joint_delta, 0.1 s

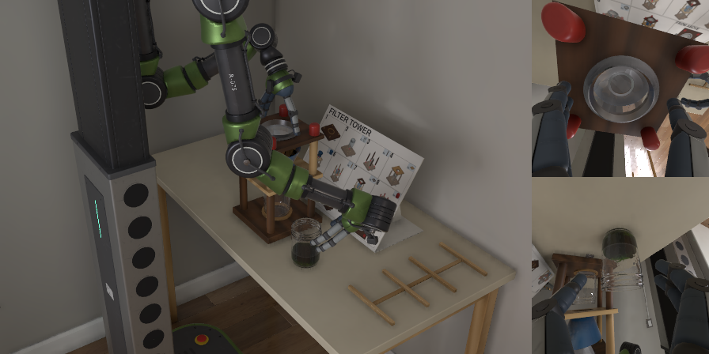R joints 39 1 68 54 -92 120, 345 -271 114, -33 62 -71, -89 -46 0, 95, tips 0 -57 145, 12 56 147, -12 56 147. L joints -26 -5 122 34 -93 134, 375 2 329, -4 -2 -100, 13 -99 1, 126, tips 0 76 145, 12 -75 147, -12 -75 147. Torso joints 824. Base. Camera -596 -1386 1170, 48 71 -52, 83 -56 0

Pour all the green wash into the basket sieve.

R478482460510553463501t500499500i500500500m500500500 L550534524526446507500t500500500i500501500m500501500 B500500500
